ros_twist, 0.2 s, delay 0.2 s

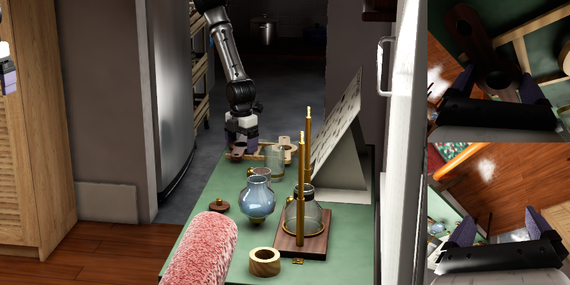R 537 12 379, 0 0 -100, 0 -100 0, 94. L -161 332 25, 0 0 -100, 35 94 0, 83. Base. Camera 1733 1199 845, -83 -42 -36, -44 90 -3

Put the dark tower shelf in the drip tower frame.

right_twist: {linear: {x: 0.000, y: 0.000, z: 0.000}, angular: {x: 0.00, y: 0.00, z: 0.00}}
right_gripper: {position: 0.094}
left_twist: {linear: {x: 0.000, y: 0.000, z: 0.014}, angular: {x: 0.00, y: 0.00, z: 0.00}}
left_gripper: {position: 0.066}
cmd_vel: {linear: {x: 0.000, y: 0.000}, angular: {z: 0.00}}
